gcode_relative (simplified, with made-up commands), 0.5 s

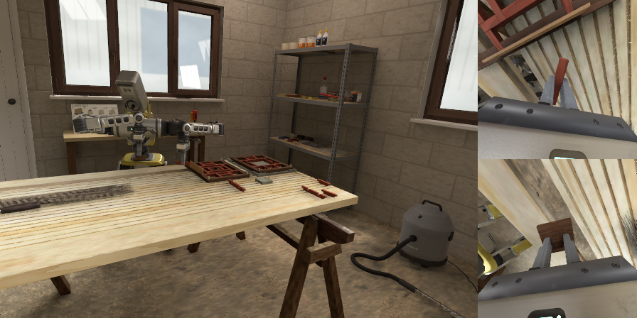R 312 40 877, 0 0 -100, 100 0 0, 24. L 344 288 834, 0 0 -100, 96 -28 0, 13. Base. Camera 2046 290 1312, -95 18 -25, 17 98 6

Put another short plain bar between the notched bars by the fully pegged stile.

T1 G91 G1 X0.0 Y0.0 Z0.0 A0.0 B0.0 C0.0 S0.2
T2 G91 G1 X-42.7 Y42.0 Z24.4 A0.1 B0.0 C1.0 S0.0
